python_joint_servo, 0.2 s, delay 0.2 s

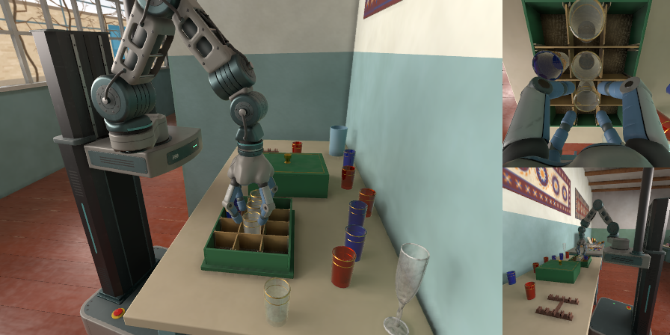R joints 59 -63 29 122 1 30 35, 474 -123 102, 0 -1 -100, 85 -53 0, 62, tips 0 -40 157, 40 0 157, 0 40 157, -41 0 157. Torso joints 565. Base. Camera 708 -690 481, -35 85 -39, 93 37 -2
arm.servo_j([1.030, -1.096, 0.498, 2.127, 0.009, 0.517, 0.619])
arm.gripper.move(0.062)
arm.move_thumb(0.000, -0.040, 0.157)
arm.move_index(0.040, 0.000, 0.157)
arm.move_middle(0.000, 0.040, 0.157)
arm.move_ring(-0.041, 0.000, 0.157)
torso.move(0.565)
base.move(0.000, 0.000, 0.000)

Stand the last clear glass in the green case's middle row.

arm.servo_j([1.037, -0.967, 0.451, 1.969, 0.010, 0.723, 0.481])
arm.gripper.move(0.061)
arm.move_thumb(0.000, -0.041, 0.157)
